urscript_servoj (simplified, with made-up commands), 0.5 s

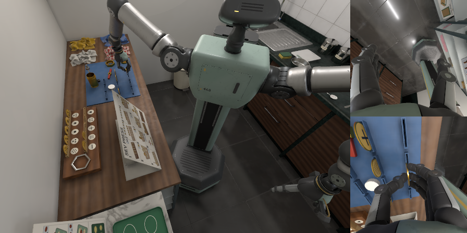R joints 25 122 -137 86 12 37 -54, -184 -700 887, -8 11 -99, -60 79 13, 0, tips 0 -10 144, 23 6 146, 0 6 146, -23 6 147. L joints -23 131 17 121 -59 25 -127, 434 372 1036, 0 0 -100, 0 -100 0, 126, tips 0 76 145, 23 -74 147, 0 -74 147, -23 -74 147. Torso joints 736. Base. Camera 730 -34 1706, -59 -16 -79, -32 95 4
right: servoj([0.4316, 2.1249, -2.3900, 1.4984, 0.2105, 0.6510, -0.9510])
right: rq_move(255)
right: set_thumb([0.000, -0.010, 0.144])
right: set_index([0.023, 0.006, 0.146])
right: set_middle([0.000, 0.006, 0.146])
right: set_ring([-0.023, 0.006, 0.147])
left: servoj([-0.4066, 2.2896, 0.2976, 2.1145, -1.0338, 0.4415, -2.2168])
left: rq_move(0)
left: set_thumb([0.000, 0.076, 0.145])
left: set_index([0.023, -0.074, 0.147])
left: set_middle([0.000, -0.074, 0.147])
left: set_ring([-0.023, -0.074, 0.147])
set_torso([0.736])
set_base([0.000, 0.000, 0.0000])

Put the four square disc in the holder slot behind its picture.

right: servoj([0.1574, 2.2034, -1.9675, 1.6481, 0.0805, 0.6452, -0.8476])
right: set_thumb([0.000, 0.000, 0.140])
right: set_index([0.023, 0.000, 0.143])
right: set_middle([0.000, 0.003, 0.144])
right: set_ring([-0.023, -0.001, 0.145])
left: servoj([-0.4061, 2.2887, 0.2969, 2.1143, -1.0338, 0.4419, -2.2176])
set_base([0.000, 0.000, 0.0002])
